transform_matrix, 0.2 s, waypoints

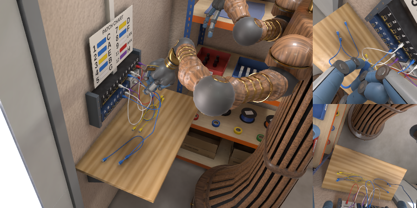R 356 -164 593, -20 14 -97, 43 90 5, 195, tips 0 -118 175, 118 0 175, 0 125 171, -125 0 171. L 606 257 436, 50 2 -87, 87 5 50, 0, tips 0 -21 146, 14 0 182, 0 24 105, -14 1 182. Base. Camera 266 1226 1254, 22 -72 -66, -94 -34 5
right matrix: -0.879 0.434 -0.196 0.356 0.412 0.900 0.144 -0.164 0.239 0.046 -0.970 0.593; gripper: 0.195; thumb: 0.000 -0.118 0.175; index: 0.118 0.000 0.175; middle: 0.000 0.125 0.171; ring: -0.125 0.000 0.171
left matrix: -0.053 0.867 0.496 0.606 0.999 0.048 0.024 0.257 -0.003 0.496 -0.868 0.436; gripper: 0.000; thumb: 0.000 -0.021 0.146; index: 0.014 0.000 0.182; middle: 0.000 0.024 0.105; ring: -0.014 0.001 0.182
base: 0.000 0.000 0.000

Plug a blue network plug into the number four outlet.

right matrix: -0.878 0.442 -0.184 0.357 0.422 0.896 0.141 -0.165 0.227 0.047 -0.973 0.592; thumb: 0.000 -0.119 0.175; middle: 0.000 0.124 0.171
left matrix: 0.191 0.841 0.506 0.626 0.982 -0.162 -0.102 0.257 -0.004 0.516 -0.856 0.511; thumb: 0.000 -0.026 0.140; index: 0.000 0.000 0.174; middle: 0.000 0.025 0.110; ring: 0.001 0.000 0.174
